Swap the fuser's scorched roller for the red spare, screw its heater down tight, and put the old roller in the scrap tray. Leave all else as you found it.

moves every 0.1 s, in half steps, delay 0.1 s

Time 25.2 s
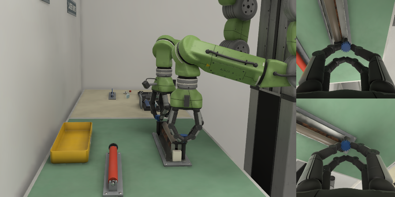C510 R516571546500600500436500577018t518483646i518517646m482506641r482495642e587511575 L529571479499600500600501502018t518517645i518484646m482495642r482505642e604517462

R496498506500454500500t500499500i500501500m500501500r500499500 L508500501500456500500t500501500i500499500m500499500r500501500
R500500502500488500500t500499499i500501499m500501499r500499499 Lt500501499i500499499m500499499r500501499
Rt500499500i500502500m500501500r500498500 Lt500501500
Rt500499500i500502500m500501500r500499500 Lm500499500r500501500
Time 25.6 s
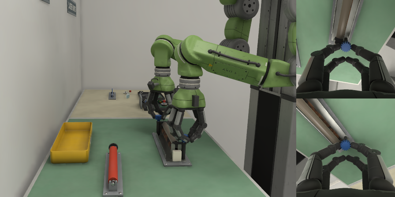C510 R515570547500600500415500553023t519481646i518520646m482508642r482492642e587510574 L531571479500600500595500532023t518520645i518481646m482493642r482508642e605517461

R502500496500528500500t500499500i500501500 L496498500500526500500
R509500491500574500500m500506502r500494502 L488498499500574500500t500499500
R511500487500606500500m500509503r500491503 L484500501500608500500t500498499
R509500485500618502500m500509503r500490503 L484500503500618500500
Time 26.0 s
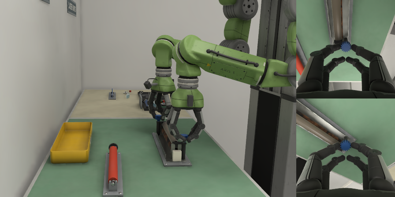C510 R517571545500600500449500586025t519480646i518521646m482513643r482488644e587511575 L529571479500600500599500485023t518519645i518481646m482492642r482508642e603518462

R505500484500620502500m500507502r500492502 L484500507500618500500t500498500
R499498482500618500500t500499501m500505502r500495502 L485500511500618500500i500501500
R497498482500618500500 L489498513500618500500
R493500484500618500500 L493498516500618500500
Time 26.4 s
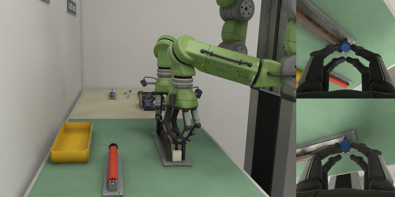C510 R517570542500600500525500597026t519479646i518521646m482519646r482480646e586512576 L526571481500600500560500420022t518518646i518480646m482492642r482508642e600518462

R491500485498618500500 L497500518500618500500i500501500
R487500489498618500500 L499500518500618500500t501498499
R485498491500620500500 L503500516500618500500
R484498495500620500500 L509500517500618500500
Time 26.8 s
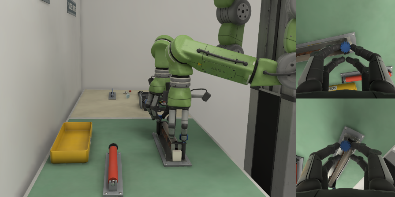C510 R514571539500600500595500531026t519479647i518521646m482520646r482479647e581516575 L525571485500600500464500407021t519518645i518480646m482492642r482508642e597517461

R484500499500618500500 L511498515500620500500i500502500
R484500503500618500500 L513498513500620500500
R484500507500618500500 L517500509502618500500
R487500511500618500500 L518500505502618500500t499499500
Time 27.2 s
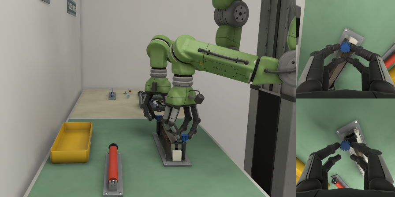C510 R511571539500600500589500455026t519479647i518521646m482520646r482479647e579517573 L527570487500600499408500460021t519518645i518480647m482492642r482508642e598515460

R489498513500618500500 L518500501500618500500
R491498515500618500500 L520500497500618500500
R497500518500618500500 L518500493500618500500i500502499
R501500518502618500500 L517500489500618500500
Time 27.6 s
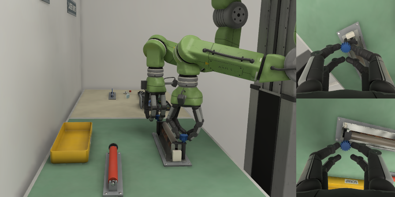C510 R508571542500600500509500400026t519479647i518521646m482520646r482479647e579519571 L532571487500600500417500556021t518518646i518481647m482492642r482508642e602512458

R505500518502618500500 L513500487500618500500t500498499i500501500
R507498516500618502500 L511500485500618500500
R511498515500618502500 L507500482500618500500t500497499i500499500
R515500513500618500500e510498503 L503498482500618500500e512496507
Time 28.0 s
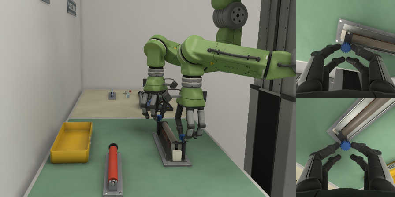C510 R510570546500600500428500431026t519479647i518521646m482520646r482479647e582519571 L533571484500600500492500600021t518519646i518481647m482492642r482508642e606509458

R517500509500618500500t500506500i500495500m500496500r500505500e516494505 L499498482500618500500t500502501i500505500m500494504r500506504
R518500503500618500500e518494507 L495500482500618500500t500492498i500515495m500506499r500495499
R514500501500590500500t500506500m500496500r500505500e514496505 L493500488500590500500t500482492i500529486m500520490r500480490
R506500500500540500500t500502499i500498499m500499500r500502499e506500502 L496500496500540500500t500473486i500537477m500532479r500469480
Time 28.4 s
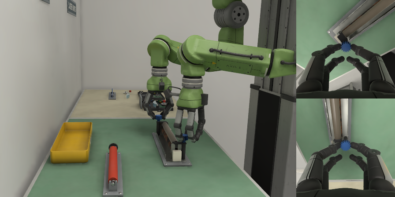C510 R513570547500600500400500504021t518482647i518519647m482517646r482484647e585518573 L533571480500600500566500575018t519518646i518484646m482495643r482506642e606507460

R498500500500482500500t500512495i500483494m500486495r500515494 L502500502500482500500t500477489i500533482m500523486r500477486
R488500499500428500500t500522489i500470485m500473486r500527485 L505498510500428500500t500482493i500526488m500516492r500484492
R484500497500396500500t500527486i500463479m500468481r500531481 L507498514500396500500t500488496i500517493m500508497r500492497
R484498493500384500500t500525487i500465481m500478487r500521487 L503498516500384500500t500487495i500520492m500510495r500490496
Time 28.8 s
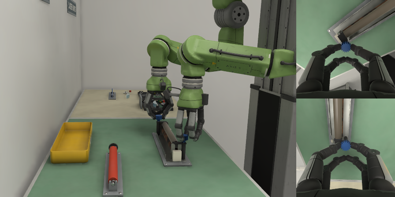C510 R512571547500600500404500473017t519484646i518518646m482506642r482495641e584518572 L533571482500600500540500592017t519517645i518484646m482495643r482506642e607508459

R487498489500382500500t500525488m500479488r500521489 L499498518500382500500t500484494i500524490m500515493r500486494
R489498485500382500500t500524488i500466482r500520489 L495500518500382500500t500480491i500527487m500518490r500482490
R493498484500382500500m500480489 L491500515500382500500t500478490i500531484m500522487r500479488
R497498482500382500500t500523489i500467483m500480489r500519489 L489498513500382500500t500476488i500534481m500525484r500475485
